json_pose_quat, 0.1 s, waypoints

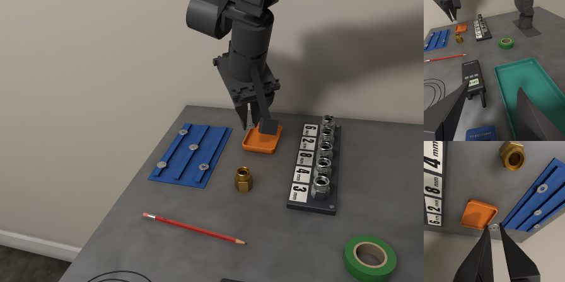R 396 -374 79, 21 -33 -92, 83 56 -1, 17. L 289 70 107, -15 -90 -41, -91 29 -30, 75. Camera 264 156 427, 30 -76 -57, -95 -30 -9
{"right": {"position": [0.396, -0.374, 0.079], "rotation": [0.174, 0.458, 0.866, -0.099], "gripper": 0.017}, "left": {"position": [0.289, 0.070, 0.107], "rotation": [0.352, 0.429, -0.721, 0.415], "gripper": 0.075}}

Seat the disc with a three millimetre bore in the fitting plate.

{"right": {"position": [0.340, -0.335, 0.086], "rotation": [0.183, 0.382, 0.902, -0.083], "gripper": 0.015}}
